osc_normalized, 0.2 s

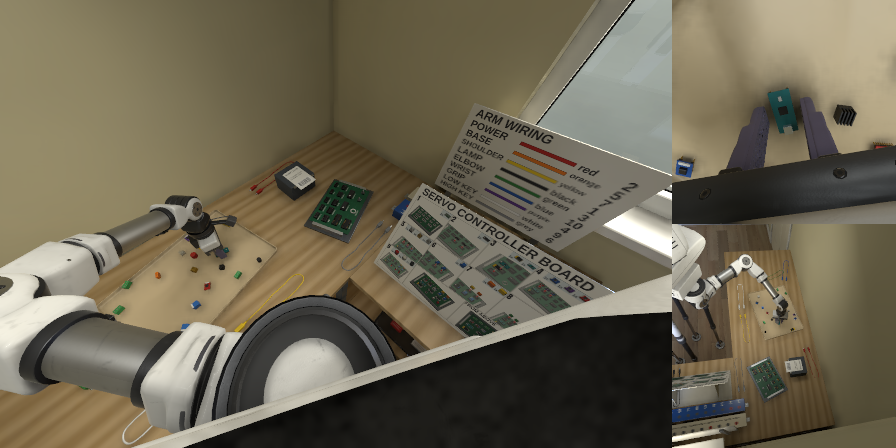R 686 262 22, 0 0 -100, -95 -31 0, 31. Base. Head -15 55. Camera 240 -19 689, 56 -15 -82, -26 -97 0

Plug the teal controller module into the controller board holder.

[0.000, 0.000, 0.000, 0.000, 0.001, 0.014, 0.99, 0.000, 0.000, 0.000, 0.000, 0.000]
